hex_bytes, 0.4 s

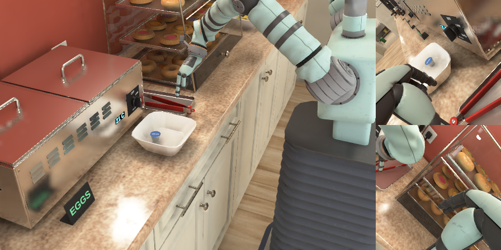R 235 508 1425, 0 100 0, -92 0 40, 81, tips 13 -10 103, 18 89 104, 3 90 105. L -15 704 1269, -8 100 4, 43 0 90, 58, tips 13 8 104, 13 -88 104, 6 -37 62. Camera 806, 0 56 83, 100 0 0

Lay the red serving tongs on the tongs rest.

8007FC7FF80080080000080080080080080080080080080069E83366480080080040A7FF80C801800800800800800800
